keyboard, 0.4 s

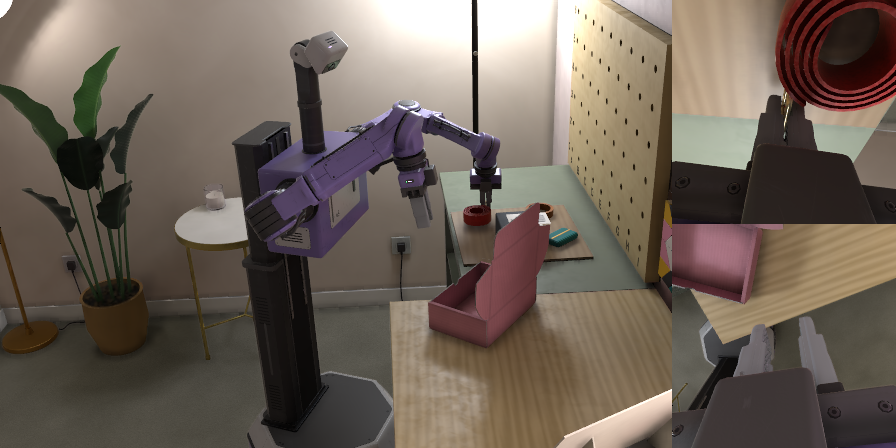R 132 715 1535, 17 98 -5, -24 -1 -97, 28. L 388 1018 2254, 3 98 17, -99 0 15, 7. Base. Camera 1063, -4 42 91, 100 8 0

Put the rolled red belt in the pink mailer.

L> r72 x7
